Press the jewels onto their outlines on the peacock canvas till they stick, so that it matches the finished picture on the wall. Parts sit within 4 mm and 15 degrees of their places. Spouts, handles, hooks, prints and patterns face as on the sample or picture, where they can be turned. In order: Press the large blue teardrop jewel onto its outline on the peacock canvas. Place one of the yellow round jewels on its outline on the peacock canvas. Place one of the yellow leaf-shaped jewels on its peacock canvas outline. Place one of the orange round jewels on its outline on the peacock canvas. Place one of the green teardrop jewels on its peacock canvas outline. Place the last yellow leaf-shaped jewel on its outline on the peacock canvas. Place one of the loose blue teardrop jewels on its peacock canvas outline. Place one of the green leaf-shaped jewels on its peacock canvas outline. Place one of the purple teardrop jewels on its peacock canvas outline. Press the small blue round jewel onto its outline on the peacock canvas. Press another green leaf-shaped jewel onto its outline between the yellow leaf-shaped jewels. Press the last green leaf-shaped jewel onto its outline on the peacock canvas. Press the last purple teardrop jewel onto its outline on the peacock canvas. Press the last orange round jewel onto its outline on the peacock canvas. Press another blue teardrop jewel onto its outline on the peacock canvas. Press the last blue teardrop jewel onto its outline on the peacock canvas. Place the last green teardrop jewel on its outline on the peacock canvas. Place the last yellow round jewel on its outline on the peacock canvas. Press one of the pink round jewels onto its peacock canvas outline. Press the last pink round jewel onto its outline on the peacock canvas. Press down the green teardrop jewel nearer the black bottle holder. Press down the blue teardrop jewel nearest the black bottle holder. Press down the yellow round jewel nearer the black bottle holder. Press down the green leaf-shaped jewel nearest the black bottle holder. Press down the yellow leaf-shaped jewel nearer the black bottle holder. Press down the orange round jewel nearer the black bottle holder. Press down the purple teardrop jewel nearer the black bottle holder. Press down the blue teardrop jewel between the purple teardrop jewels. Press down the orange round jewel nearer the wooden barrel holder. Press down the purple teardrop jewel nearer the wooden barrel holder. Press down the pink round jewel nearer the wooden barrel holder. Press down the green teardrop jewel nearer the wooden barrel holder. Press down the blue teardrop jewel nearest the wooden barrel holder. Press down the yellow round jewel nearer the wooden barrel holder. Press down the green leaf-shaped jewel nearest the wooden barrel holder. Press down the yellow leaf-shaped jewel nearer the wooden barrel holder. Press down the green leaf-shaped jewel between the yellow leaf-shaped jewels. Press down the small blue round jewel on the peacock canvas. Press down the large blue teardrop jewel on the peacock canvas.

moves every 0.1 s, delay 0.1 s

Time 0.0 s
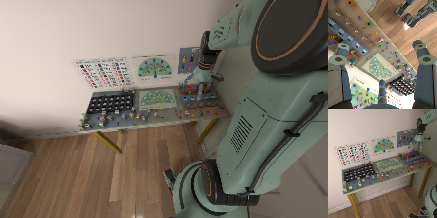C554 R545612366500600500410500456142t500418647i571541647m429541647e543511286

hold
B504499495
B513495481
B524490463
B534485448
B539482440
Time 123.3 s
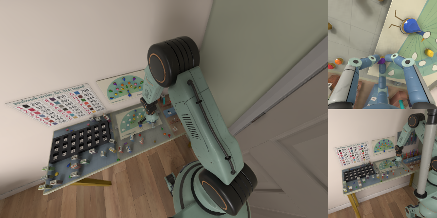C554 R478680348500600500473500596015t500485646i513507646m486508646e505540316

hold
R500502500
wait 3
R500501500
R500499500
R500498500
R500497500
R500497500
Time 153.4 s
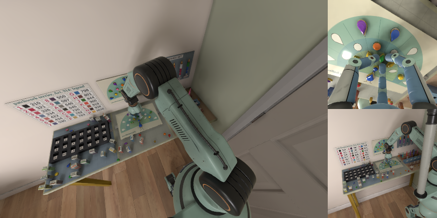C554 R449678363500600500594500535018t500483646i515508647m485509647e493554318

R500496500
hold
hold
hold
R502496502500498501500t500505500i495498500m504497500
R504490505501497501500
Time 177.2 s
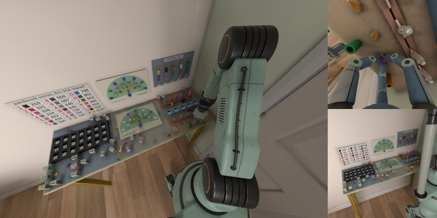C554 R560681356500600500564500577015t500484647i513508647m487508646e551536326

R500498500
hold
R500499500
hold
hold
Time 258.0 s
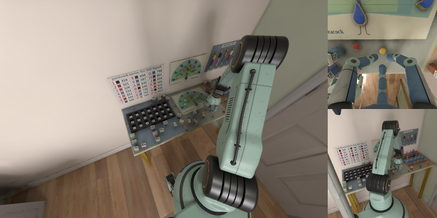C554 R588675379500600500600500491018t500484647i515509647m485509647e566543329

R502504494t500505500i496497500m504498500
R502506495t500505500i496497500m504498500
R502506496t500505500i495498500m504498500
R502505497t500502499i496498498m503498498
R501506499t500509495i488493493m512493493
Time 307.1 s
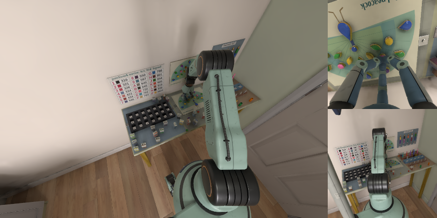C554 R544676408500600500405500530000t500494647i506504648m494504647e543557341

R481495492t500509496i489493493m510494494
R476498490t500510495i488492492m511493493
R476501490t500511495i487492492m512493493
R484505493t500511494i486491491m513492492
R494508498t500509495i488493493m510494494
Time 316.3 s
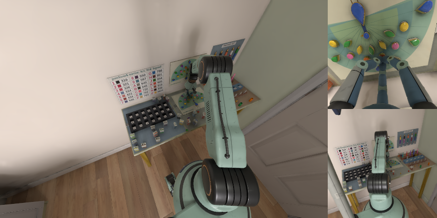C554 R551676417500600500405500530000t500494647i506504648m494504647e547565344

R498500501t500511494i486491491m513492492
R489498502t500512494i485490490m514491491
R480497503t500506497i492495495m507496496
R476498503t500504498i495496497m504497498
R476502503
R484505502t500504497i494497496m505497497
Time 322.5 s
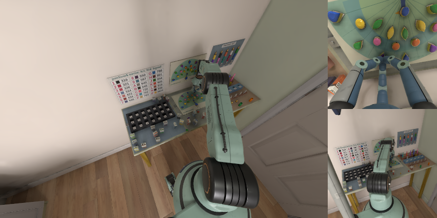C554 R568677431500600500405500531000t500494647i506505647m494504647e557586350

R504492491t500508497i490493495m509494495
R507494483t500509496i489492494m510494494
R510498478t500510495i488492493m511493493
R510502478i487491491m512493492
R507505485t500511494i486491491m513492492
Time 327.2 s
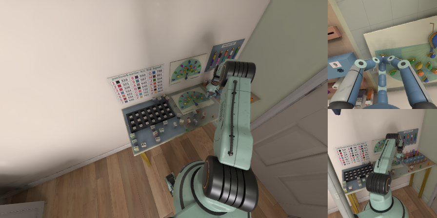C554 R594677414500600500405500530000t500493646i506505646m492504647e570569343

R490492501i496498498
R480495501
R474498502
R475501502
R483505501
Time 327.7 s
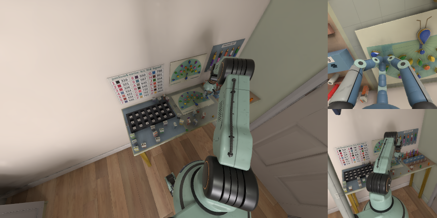C554 R585675414500600500405500530000t500493646i506505647m492504647e564565343

R493508500
R498510500
R500510500
R501507500
Rt500506497i492496496m508496496
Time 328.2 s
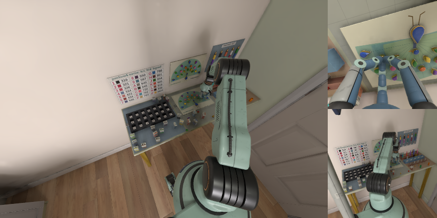C554 R582678415500600501405500530000t500493646i506504646m492504646e564567344

R501504500t500507497
R501500500i492495496
R501496500
R500492500t500507498i492495496
R493491498t500508497i491494495m509495495
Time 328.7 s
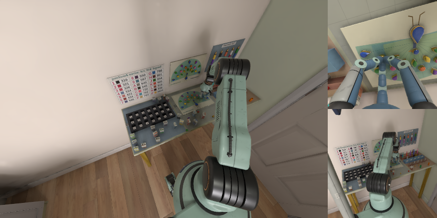C554 R582677414500600500405500530000t500494646i505504646m493504646e563565343

R486495497t500509496i490493494m510494494
R482499497t500509495i489492493m512493493
R483501497t500510495i487491493m513493493
R488505498t500511494i486490491m514492492
R495508499t500512494m514492491
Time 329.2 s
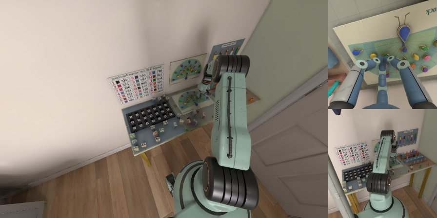C554 R574676413500600500405500530000t500494647i505504647m493504647e559562343

R499510500t500506497i493495496m507496496
R500510500t500504498i495497497m505497497
R501509500t500504498
R501508500i496498498m505498497
R501505500t500504497
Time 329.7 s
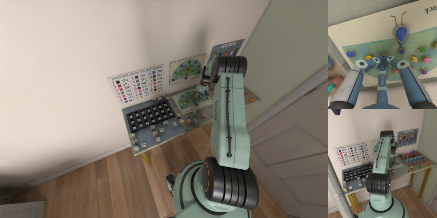C554 R574678413500600500405500530000t500493647i505504646m492504647e559564344

R501501500
R501497500
R500494500
R500494500
hold
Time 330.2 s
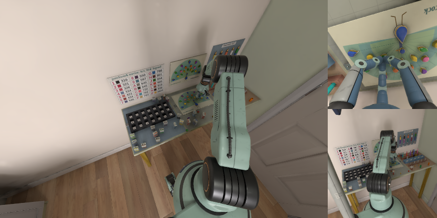C554 R574676413500600500405500530000t500493646i506505647m493504647e559562343

hold
hold
R494498502
R487497505t500503498
R483498507
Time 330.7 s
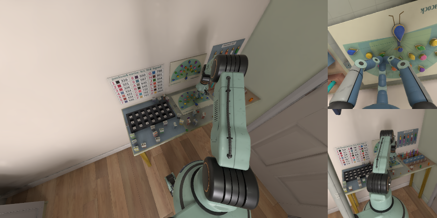C554 R571675414500600500405500530000t500493646i506505647m493504647e557562343

R484502506
R491505504
R496508501
R499509500
R500509500
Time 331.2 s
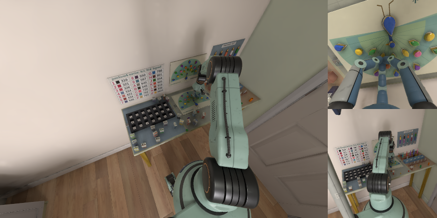C554 R566678416500600500405500530000t500493646i506504647m493503646e555565344

R500508500
hold
R501505499i496498498m504498499
R501501499
R501497499
R499493500m504498498
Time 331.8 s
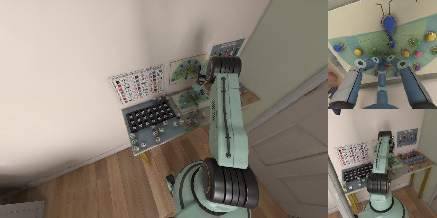C554 R566678415500600500405500530000t500492646i506504647m493503646e555565344

R494492499
R487494498
R484499498
R484502498
R490505498
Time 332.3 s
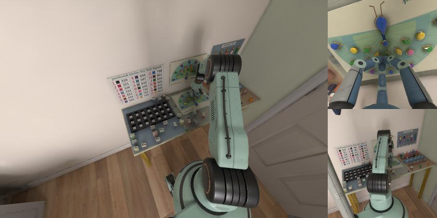C554 R561675415500600500405500530000t500492646i506504647m493503646e552562343

R496507499
R499509500
R500510501
R500508500
hold
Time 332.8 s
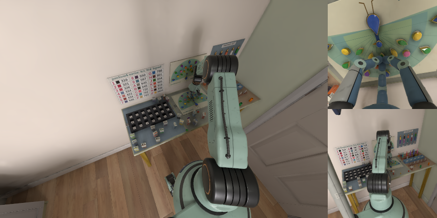C554 R559678415500600501405500530000t500492646i506504647m494503645e551564344

R501504499
R501500498
R500496499m503499499
R500493498
R503492492
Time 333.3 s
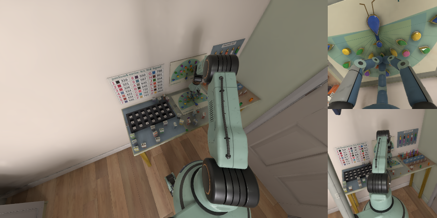C554 R559676413500600500405500530000t500492646i506504647m493504646e551562343

R506494485
R508498481
R508502481
R505506488
R502508496
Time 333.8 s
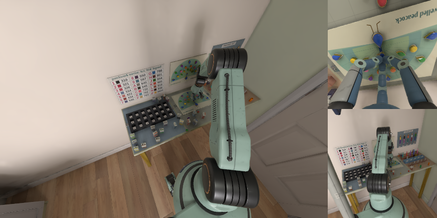C554 R562676406500600501405500530000t500492646i506504647m493504646e553556340

R500510499
R500509500
R500506500
hold
R500503500t500507497i492496496m507497497
R500500499
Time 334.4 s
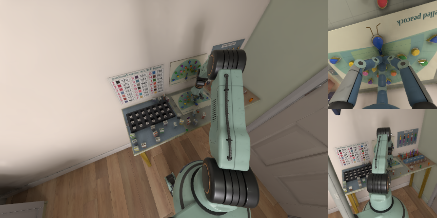C554 R563678406500600500405500530000t500493646i506504646m493503646e553557341

R500495499i492495496m508496497
R500492500i492495496
R500494500t500508497i491494495m508495496
Rt500509496i490493494m509495494
R500500500t500510496i489493493m511494494
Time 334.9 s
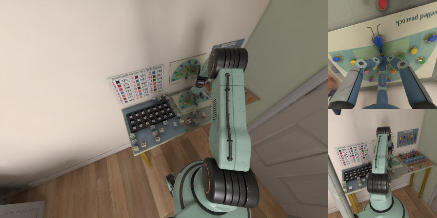C554 R563676405500600500405500530000t500494647i506504647m494504646e553555340

Rt500511495i487492492m512493493
R501500499t500512494i486491491m513493492
R504498491m514492491
R507497483t500505497i493495496m506497497
R509498479t500504498i495496497m504498498
R510501478t500504498
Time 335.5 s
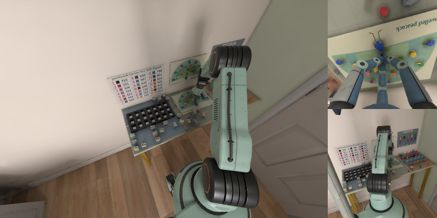C554 R565675400500600500405500530000t500494647i506505647m493504647e554551337

R506505486i495496497
R502508495
R501510499
R500510500
R500509500t500504498i494497497
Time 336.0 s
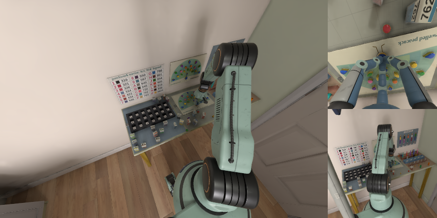C554 R567678396500600501405500530000t500494647i506505647m493504646e555550337

hold
R501506500t500513492i483490489m515492490
R501502500t500521486i474485480m524487481
R501498500t500521486i474484479m525486480
R501494501t500521486i474484478m525485480
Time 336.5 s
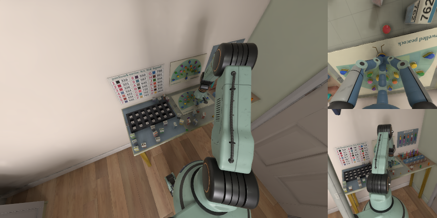C554 R567677395500600500405500530000t500495646i505504646m494504646e555550336

R500495500t500522486i473483477m526485479
Rt500523485i472482476m527484478
Rt500524485i471482475m528484477
Rt500524484i471481474m529483476
R500498500
R500493500t500512490i482488484m518490485
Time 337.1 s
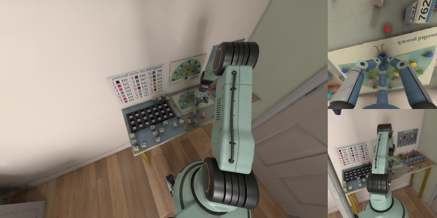C554 R567676395500600500405500530000t500495646i505504647m494504646e555549336

R500486500t500490498i504501496m496503497
R502474500500502500500t500476501i521511500m480512501
R504464501500505500500t500480501i522513502m479514502
R509460501500511500500t500482502i518511503m483511503
R514462502499517500500t500492500i508505501m492505501
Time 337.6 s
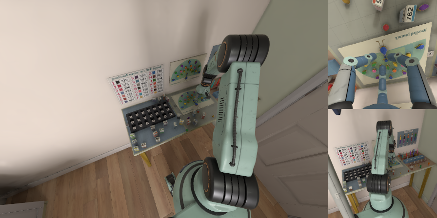C554 R569660396500600501408500539040t500472647i524515647m476515647e555541330

R518466504499522500500t500496500m497501500
R521471505500526500500i501500500m499500500
R523476505500529500500
R524482504499530500500t500501500i500499500m501499500
R522489504500527500500
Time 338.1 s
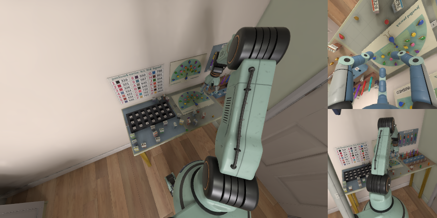C554 R581645398500600500438500579047t500469647i527516647m473516647e560537326

R519494504500522500500
R513497503500516500500
R507499502500510500500
R503499501
R501500500500501500500
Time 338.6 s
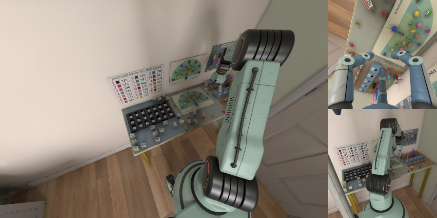C554 R587643400500600500461500592045t500469647i527515647m474515647e563539327

hold
hold
hold
hold
hold
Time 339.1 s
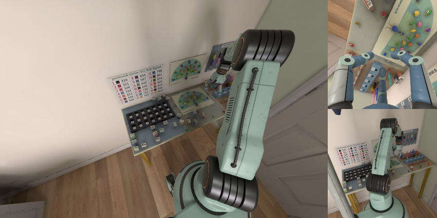C554 R587643400500600500461500592045t500469647i527515647m474515647e563539327

hold
hold
hold
hold
hold
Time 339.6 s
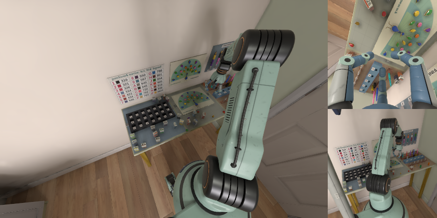C554 R587643400500600500461500592045t500469647i527515647m474515647e563539327

done
